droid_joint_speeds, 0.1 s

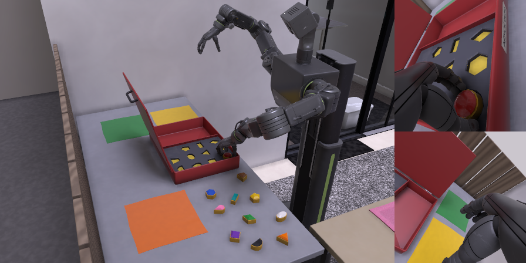R joints 46 110 -8 122 -73 81 -153, 353 -380 438, 0 0 -100, 100 0 0, 81, tips 13 -10 103, 18 89 104, 3 89 105, -11 90 102, -24 88 86. L joints 94 28 -127 126 27 -47 85, 390 9 63, 0 0 -100, -72 70 0, 46, tips 12 -9 104, 21 -68 105, 6 -68 105, -8 -35 49, -19 -35 44. Torso joints 731. Base. Camera 861 1223 951, -22 -83 -51, -96 27 -2

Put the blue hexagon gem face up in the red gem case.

[0.00, 0.00, 0.00, 0.00, 0.00, 0.00, 0.00, 0.00, 0.000, 0.000, 0.000, 0.000, 0.000, 0.000, 0.000, 0.000, 0.000, 0.000, 0.000, 0.000, 0.000, 0.000, 0.000, 0.18, 0.04, 0.02, 0.10, 0.18, 0.01, -0.05, 0.42, 0.000, 0.000, 0.000, 0.000, 0.000, 0.000, 0.000, 0.000, 0.000, 0.000, 0.000, 0.000, 0.000, 0.000, 0.000, 0.000, 0.000, 0.000, 0.00]
